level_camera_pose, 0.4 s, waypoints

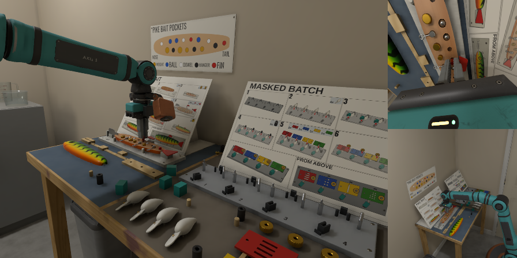R -183 242 815, 0 100 0, 65 0 76, 9. Base. Camera 300, 1 26 97, 100 -3 0
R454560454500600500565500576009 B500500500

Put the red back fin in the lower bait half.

R454562454500600500565500576000 B500499500
